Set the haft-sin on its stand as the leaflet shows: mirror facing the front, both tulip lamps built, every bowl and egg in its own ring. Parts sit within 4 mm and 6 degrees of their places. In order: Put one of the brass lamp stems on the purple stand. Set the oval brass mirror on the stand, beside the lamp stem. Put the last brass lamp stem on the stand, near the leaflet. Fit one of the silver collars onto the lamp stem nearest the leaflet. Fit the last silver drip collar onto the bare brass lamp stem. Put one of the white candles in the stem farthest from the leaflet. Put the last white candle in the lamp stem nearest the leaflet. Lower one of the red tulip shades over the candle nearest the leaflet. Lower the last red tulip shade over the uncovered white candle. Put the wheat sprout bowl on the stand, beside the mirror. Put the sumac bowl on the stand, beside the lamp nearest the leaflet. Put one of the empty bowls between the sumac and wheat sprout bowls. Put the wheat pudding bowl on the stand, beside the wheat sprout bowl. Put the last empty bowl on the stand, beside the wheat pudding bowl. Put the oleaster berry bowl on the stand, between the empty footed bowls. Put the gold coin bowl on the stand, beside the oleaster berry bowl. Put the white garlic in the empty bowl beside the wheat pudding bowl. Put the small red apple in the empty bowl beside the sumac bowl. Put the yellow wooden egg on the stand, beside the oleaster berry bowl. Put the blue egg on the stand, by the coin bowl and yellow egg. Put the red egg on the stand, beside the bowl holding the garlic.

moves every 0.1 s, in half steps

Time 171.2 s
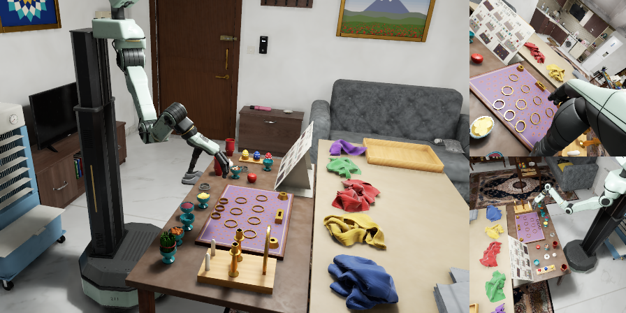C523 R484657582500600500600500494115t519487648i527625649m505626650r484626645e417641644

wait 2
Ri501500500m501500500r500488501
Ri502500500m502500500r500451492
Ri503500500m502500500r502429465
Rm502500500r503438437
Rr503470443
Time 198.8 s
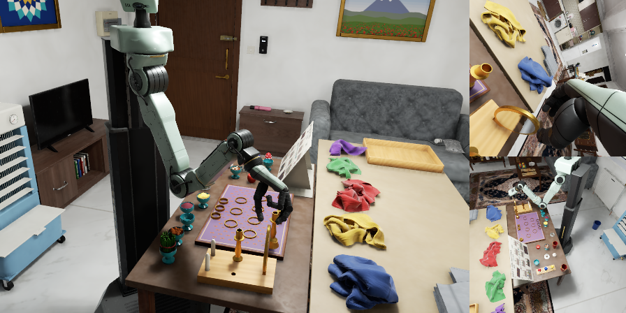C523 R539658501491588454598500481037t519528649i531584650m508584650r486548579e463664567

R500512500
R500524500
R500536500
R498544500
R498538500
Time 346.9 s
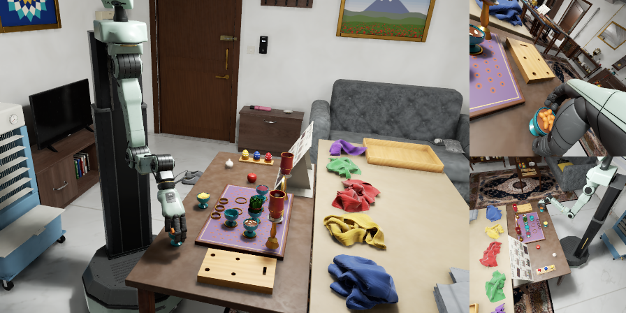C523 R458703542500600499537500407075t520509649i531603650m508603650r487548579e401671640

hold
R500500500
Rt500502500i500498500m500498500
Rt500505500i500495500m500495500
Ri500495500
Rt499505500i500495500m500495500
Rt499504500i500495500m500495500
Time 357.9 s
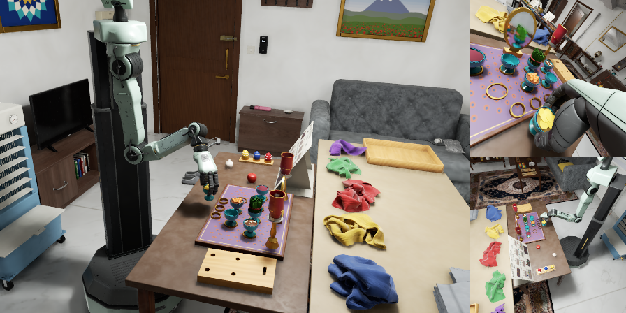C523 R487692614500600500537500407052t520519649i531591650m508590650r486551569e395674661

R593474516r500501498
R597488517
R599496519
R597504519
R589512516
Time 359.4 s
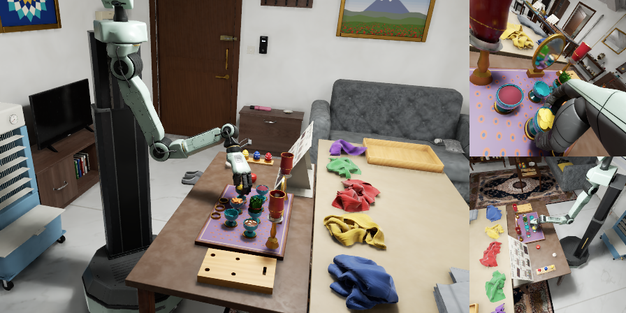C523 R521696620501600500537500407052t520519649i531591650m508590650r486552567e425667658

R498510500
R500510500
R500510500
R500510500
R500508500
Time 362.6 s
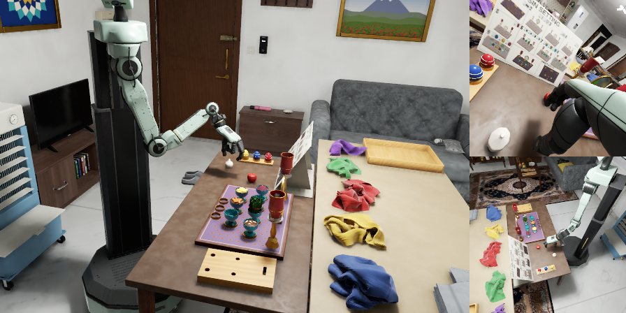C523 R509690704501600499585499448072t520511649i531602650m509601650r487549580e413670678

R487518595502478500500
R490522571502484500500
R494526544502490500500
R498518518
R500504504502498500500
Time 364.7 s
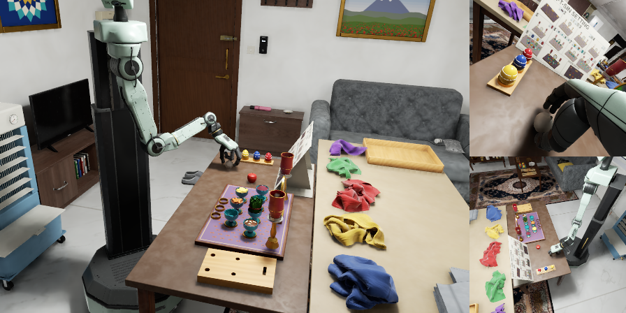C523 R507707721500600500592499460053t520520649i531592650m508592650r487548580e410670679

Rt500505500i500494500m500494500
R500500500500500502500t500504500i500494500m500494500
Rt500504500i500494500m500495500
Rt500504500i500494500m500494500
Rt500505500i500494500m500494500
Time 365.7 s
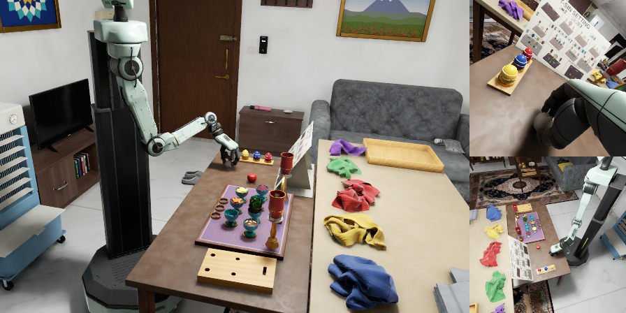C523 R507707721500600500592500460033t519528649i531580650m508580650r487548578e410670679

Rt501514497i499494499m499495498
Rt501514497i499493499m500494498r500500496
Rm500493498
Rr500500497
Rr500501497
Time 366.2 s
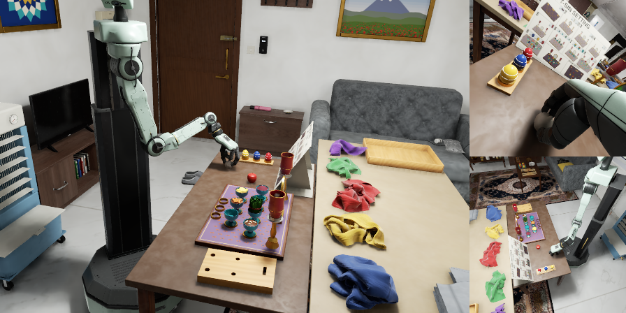C523 R507707721500600500592500460032t519529649i531580650m508580650r487549573e410670679

hold
R500496498r500501497
R501482492500500498500
R502464478r500501497
R503454448
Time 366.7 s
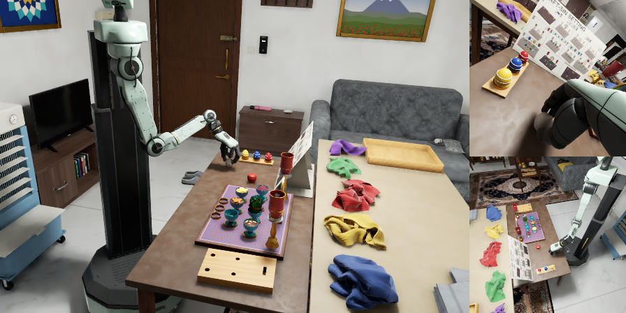C523 R507702717501600500592499460032t519529649i531580650m508580650r487550569e410670679

R501454418
R501460402i499493498r500501499
R501466396
R503470396
R503472396
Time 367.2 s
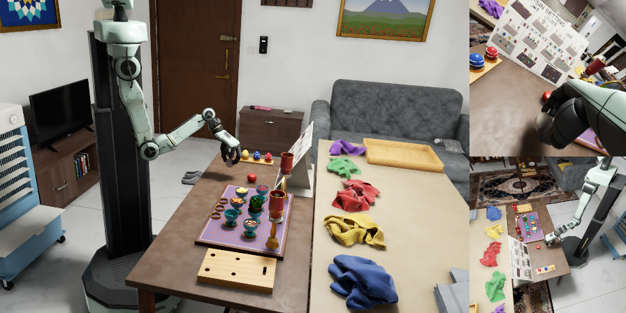C523 R508691689501600500592500460032t519529649i531579650m508580650r486551568e406672670

R502474394
R502474394
R504476394
R504478392
R504480392
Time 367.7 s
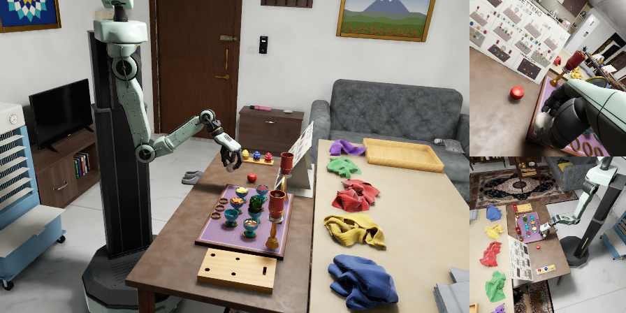C523 R508685659500600501592500460032t519529649i531579650m508580650r487551568e405673664

R502484394
R502486392
R504486392498500500500
R504488392
R502492392
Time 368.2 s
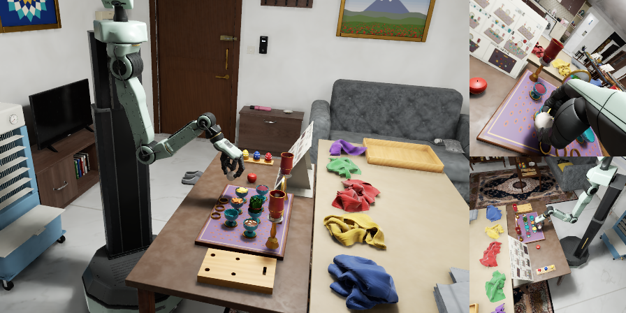C523 R509681629500600500592500460032t519529649i531579650m508580650r487551568e410672657

R502496392
R502496392
R502498390
R504500390
R504502390
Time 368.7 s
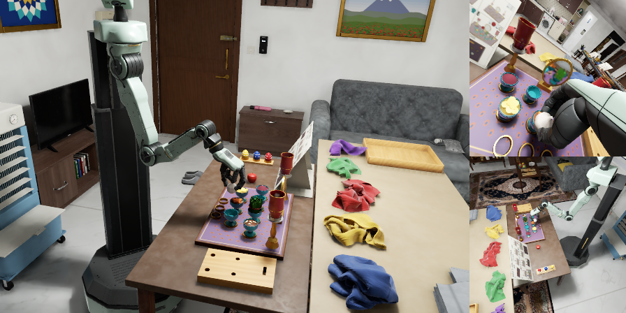C523 R510681598500600500592500460032t519529649i531579650m508580650r487551568e417668646

R502504392
R502508394
R503512402
R501520428
R500524456
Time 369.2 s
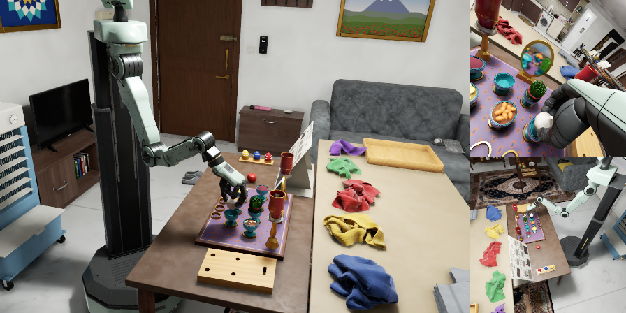C523 R510684574500600501592500460032t519529649i531579650m508580650r487551568e422663633

R502514482498500500500
hold
R500500502
hold
hold
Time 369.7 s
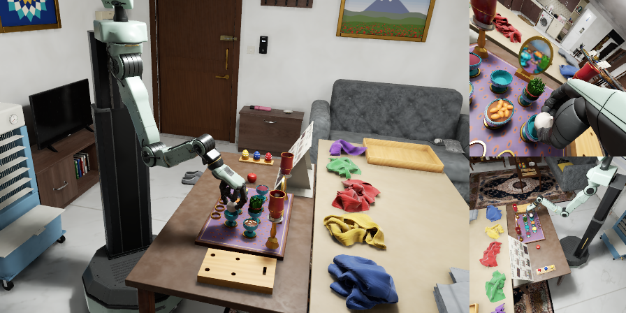C523 R510686571500600500592500460032t519529649i531579650m508580650r486551568e422663632

R500502500498500498500
R500506502
R498508502498500500500
R500510500
R500510500
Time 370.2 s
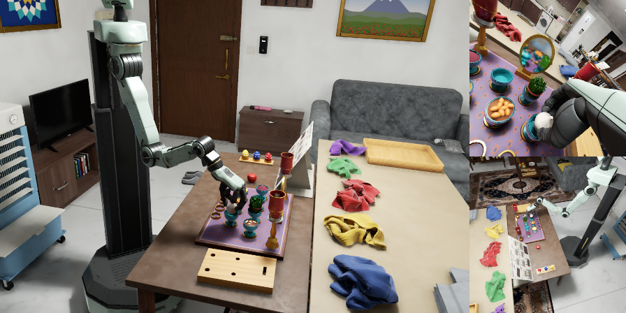C523 R510688572501600498592499460032t519529649i531579650m508580650r487551568e421664633

R500510500
R500512500
R500512500
R500510500
R500510500
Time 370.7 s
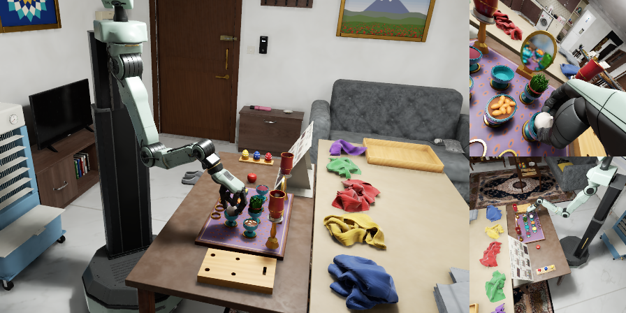C523 R510692572501600498592499460032t519529649i531579650m508580650r486551568e420664634

R500510500
R498510500
R498512500
R500508500
hold
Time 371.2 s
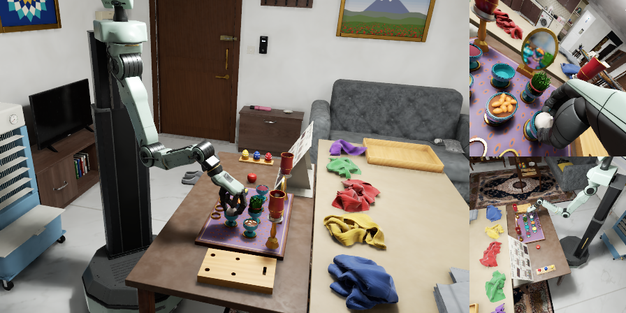C523 R510693572501600498592498460032t519529649i531579650m508580650r487551568e420665634

hold
R500506500t501509498i499495499m500495498
R500508500t500503500i500499500m500499500
Rt500499500i500501500m500501500
R498506500
Ri500502500m500502500
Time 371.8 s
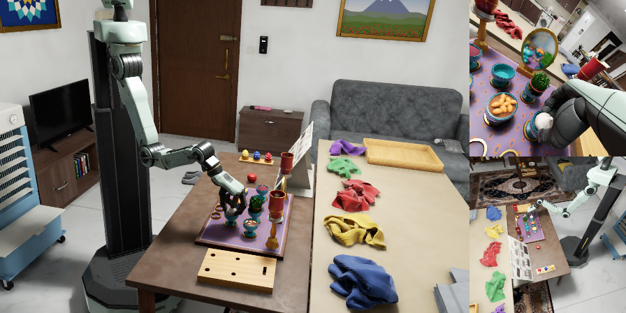C523 R510694571501600498592498460034t519526649i531579650m508581650r487551568e420665634

R500504500t501500500i500502500m500502500
R500502502t500497500i500505500m500504500
R500496500t500493500i500511500m500510500r500499504
R500478500t500488500i500516500m500514500r500499506
R500458500t500489500i500515500m500513500r500499506
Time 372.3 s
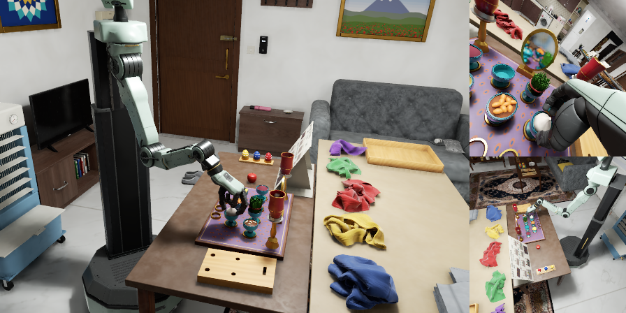C523 R510692572501600498592499460050t519520649i531590650m508590650r487550571e420665634

R501438508i500509500r500499506
R504428520t500498500i500503500r500499506
R514440549r500499505
R521462578i500499500r500499503
R523484597
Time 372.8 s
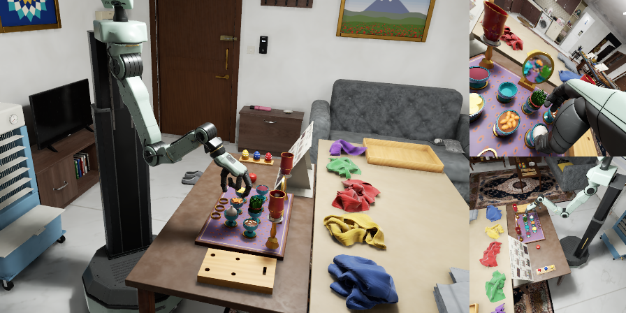C523 R513676582501600498592498460065t519514649i531598650m508598650r487549579e424664636

R525500603
R527512603502500500500
R527516603
R525518603
R525518603
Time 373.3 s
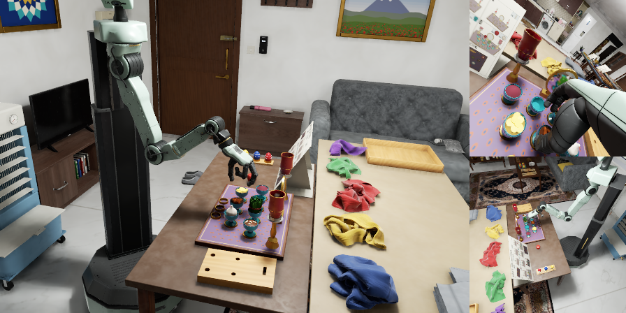C523 R520679611501600498592499460064t519514649i531598650m508598650r487548580e423667648

R525518603502500500500
R525518603
R525518601
R525518601
R525518603
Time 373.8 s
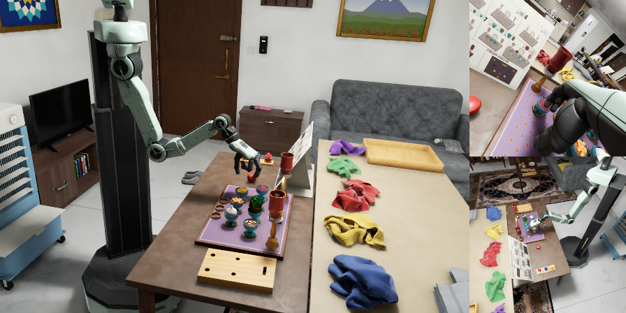C523 R527684640501600499592499460064t519514649i531598650m508598650r487548580e422668658

R527520603
R527520603502500500500
R525520601
R523524598
R522530590
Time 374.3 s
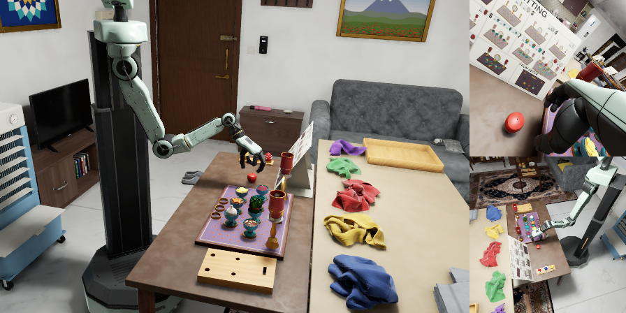C523 R534690668500600499591500459064t519514649i531598650m508598650r487548580e426667667

R516532566
R511528539
R505516516
R500504504
R498500500
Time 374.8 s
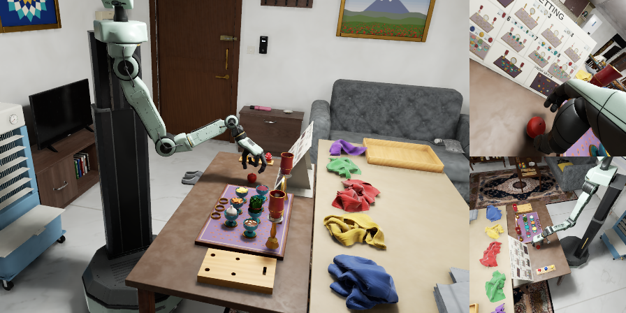C523 R537696678500600499591500460064t519514649i531598650m508598650r487548580e427666671

hold
R500504500
R500520498
R498538498
R498544500500498500500
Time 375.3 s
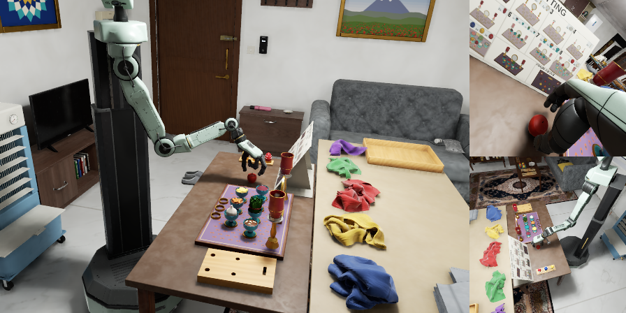C523 R537700678500600500592500460064t519514649i531598650m508598650r487548580e426667670

R498542500
R500526500
R500508500
hold
hold
Rt500503500i500497500m500496500
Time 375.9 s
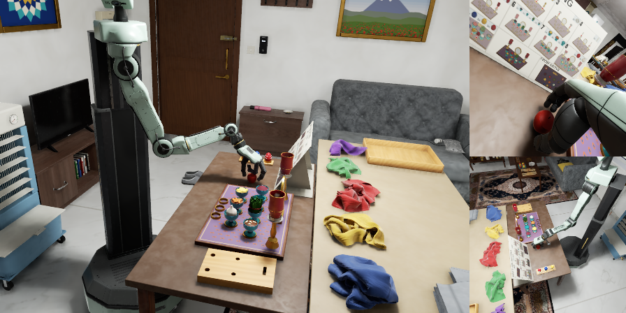C523 R536706678500600500592500461064t519514649i531598650m508598650r487548580e424667670

Rt500505500i500495500m500495500
Ri500495500m500495500
Rt500504500i500495500m500495500
Rt500504500i500495500m500495500
Rt500504500i500495500m500495500
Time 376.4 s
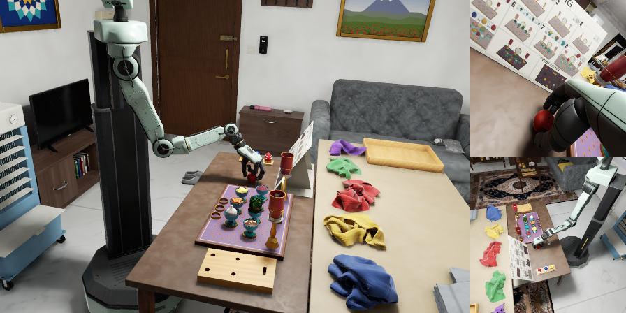C523 R536706678500600500592500461052t519520649i531591650m508591650r487548580e424667670

Rt500504500i500496500m500495500
Rt500504500i500496500m500495500
Rt500505500i500496500m500495500
Rt500501500i500501500m500499500
Rt501506499i500499500m500498499r500500499
Rt501510498i499497499m500496498r500500496
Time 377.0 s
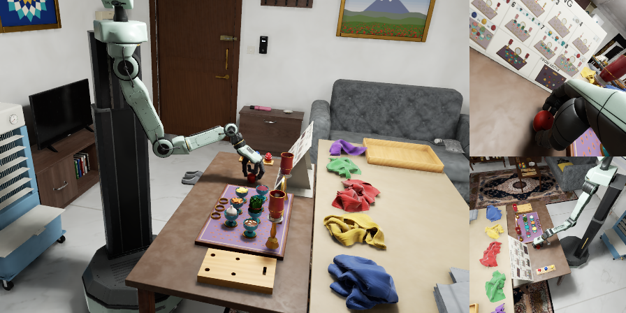C523 R536706678500600500592500461044t519523649i531587650m508586650r487548580e424667670

Rt501514497i499494499m500494498
Rr500500496
Ri499493499m500492498r500500497
Rr500500497
Rr500500497
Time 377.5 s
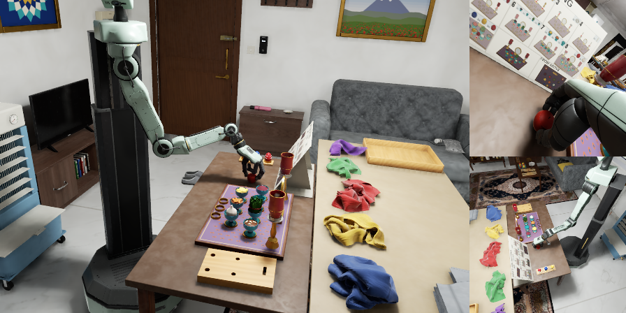C523 R536706678500600500592500461042t520525648i530586650m508585650r487549574e424667670

Ri500494499m500493498r500501497
hold
R500490498t500513498r500501497
R500472496
R501448484
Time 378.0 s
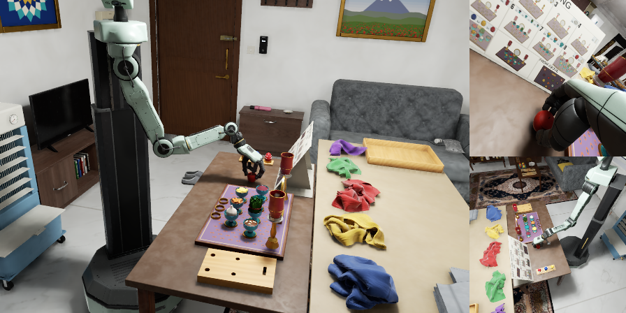C523 R537704678500600500592500461042t519525648i531586650m508585650r487550569e425667670

R501430464r500501498
R501426444
R503434426
R504446412
R505456404500502502500
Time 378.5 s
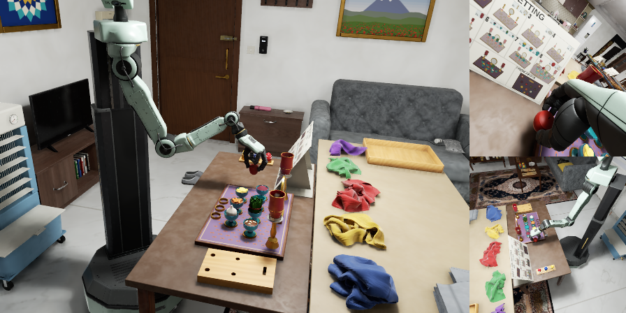C523 R537686661500600500592499461042t519525649i531586650m508585650r487551568e430665665

R505464402
R505472400500500500500
R503480398
R503486398
R503496396
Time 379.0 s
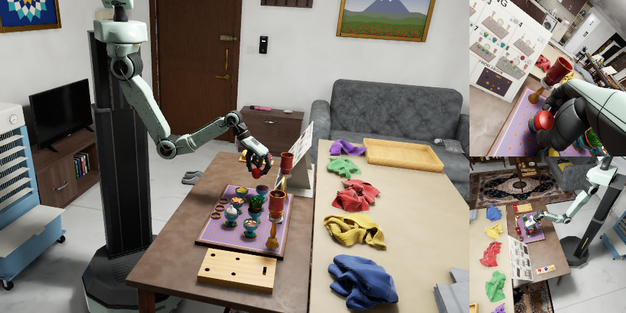C523 R538679633500600500592500460042t519525649i531586650m508585650r487551568e435662654

R503504396
R505510400
R505518402
R503524420
R501530450
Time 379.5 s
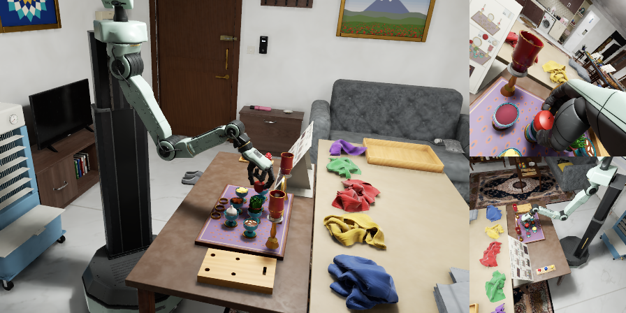C523 R540683606500600501592501460042t519525649i531586650m508585650r487551567e437659643

R500524476
R501510494
hold
Rt502513498r500501500
hold
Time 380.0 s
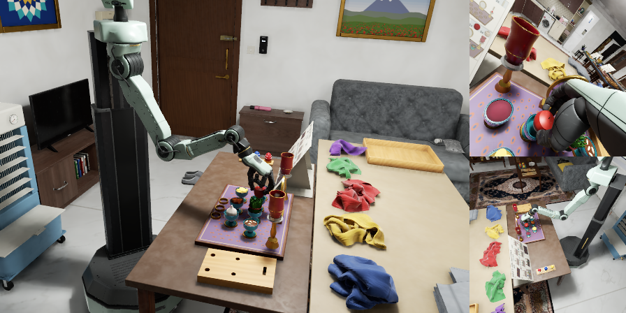C523 R540686603500600500592500460042t519525649i531586650m508585650r487551567e436659642

hold
R500502502498500498500
R500506502
R498508502
R500510500
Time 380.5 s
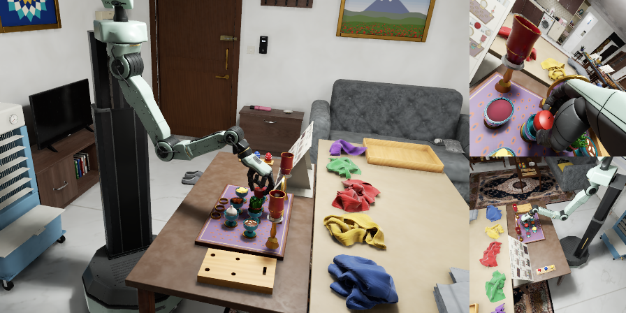C523 R540687603501600499592499460042t520525649i531586650m508585650r487552567e435660643

R500512500
R500510500
R500510500
R500510500
R500510500
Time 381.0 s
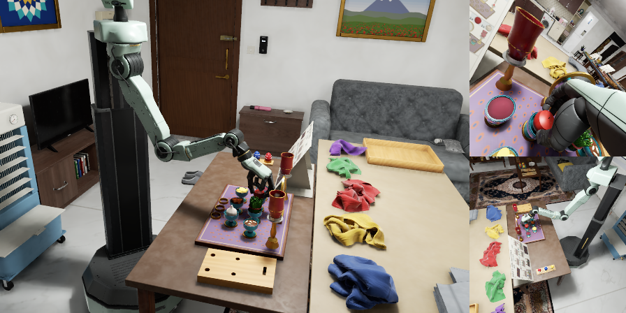C523 R540690603501600499592499460042t520525649i531586650m508585650r487552567e435661643

R500510500
R500510500
R498510500
R498510500
R500506500
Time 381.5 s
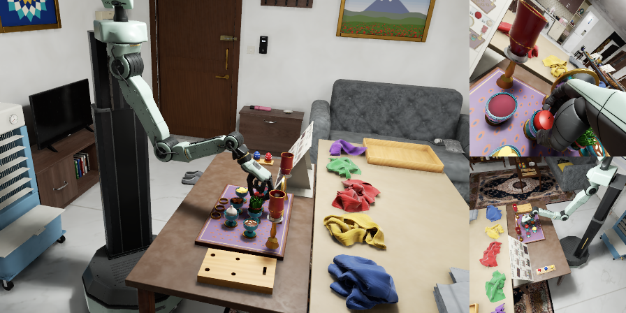C523 R540693603501600499592499460042t520525649i531586650m508585650r487552567e434661644

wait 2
R500502500t500509499i499496500m500495499
Rt500503500i500499500m500499500
Rt500499500i500501500m500501500
hold
R500498500t500499500i500501500m500501500
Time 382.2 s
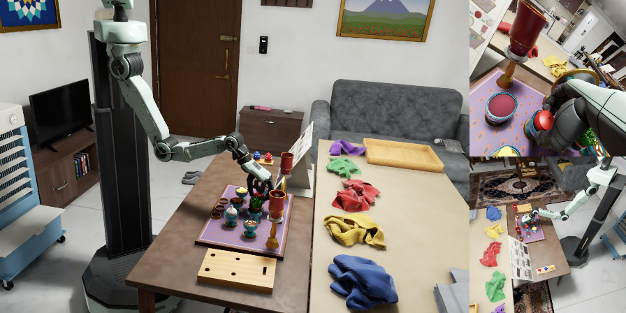C523 R540693603501600499592499460045t519523649i531587650m508587650r487552567e434661644

R500492500i500501500m500501500
R500476500t500497500i500504500m500504500
R500460502t500494500i500507500m500508500r500498504
R499454510500502500500i500507500r500497507
R498456524500504500500t500497500r500497508
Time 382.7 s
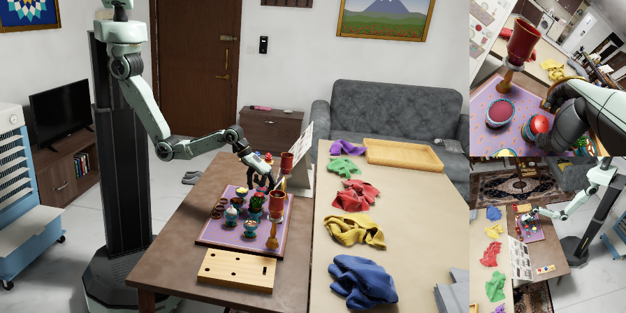C523 R540685605501600499591498459058t519517649i531594650m508594650r487549572e435660643

R497466554500508500500r500499507
R494478584500510500500r500500505
R495490600500512502500r500500504
R494498606500514502500
R492504606500514502500
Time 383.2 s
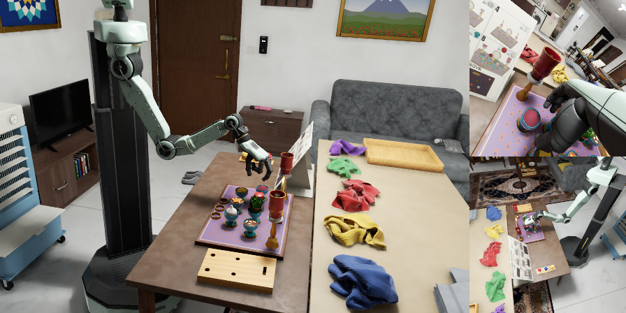C523 R538680630501600498586498449059t519517649i531595650m508595650r487548580e434663654

R492506606502512500500
R493506604502512500500
R495504604502512502500
R494506606500512502500
R494506606500512500500
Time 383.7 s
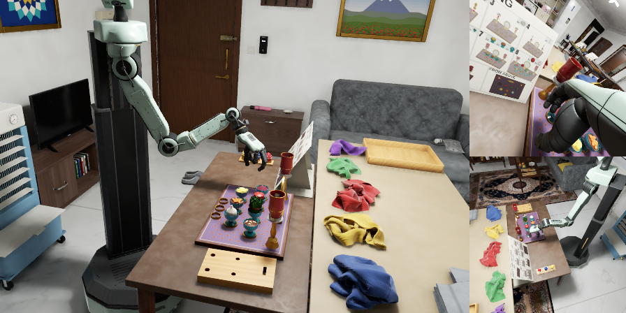C523 R536682659501600499579498439059t519517649i531595650m508595650r487548580e432664666

R492506606502514500500
R493504604502514502500
R493506604502512502500
R495506604500512500500
R495506604500512500500
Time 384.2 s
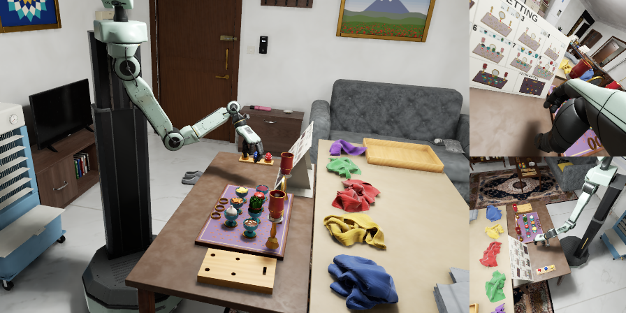C523 R534684688501600499570498429059t519517649i531595650m508595650r487548580e435661679

R492504606502512500500
R492504606502514502500
R492506606502514502500
R495506604502512500500
R495506604500512500500
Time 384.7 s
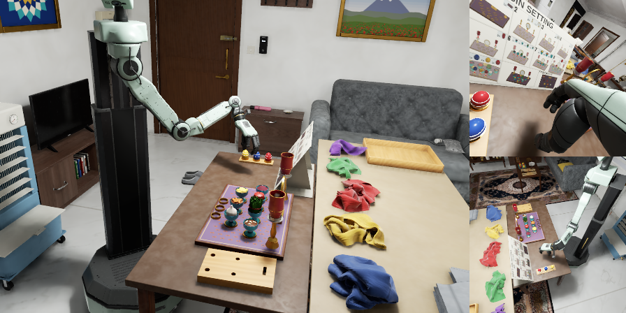C523 R532686718500600499560499420059t519517649i531595650m508595650r487548580e440654695

R493506604500512500500
R493508604502512500500
R493510598502512500500
R494514590502510500500
R496520568502508500500
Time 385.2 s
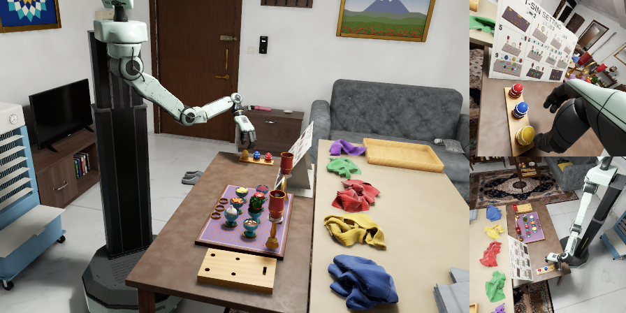C523 R531689745500600499551499414059t519517649i531595650m508595650r487548580e446640712

R496524544502506500500
R498516522
R499506506
hold
hold
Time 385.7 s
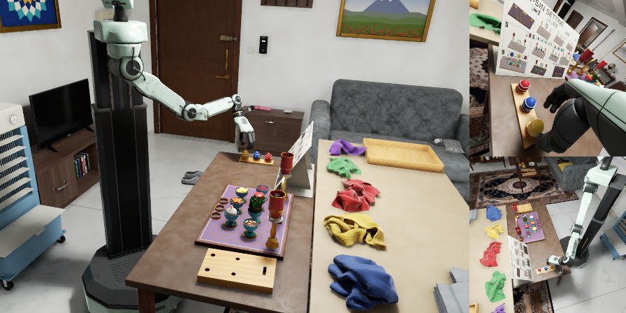C523 R530692749500600500549500413059t519517649i531595650m508595650r487548580e447636716

R498512500t500501500i499499500m500499500
R498528498t500503500
R498542498t500507499i499497499m500497499r500500498
R498548498t500501500i500499500m500499500r500501500
R498542500t500504500i500497500m500497500r500500499
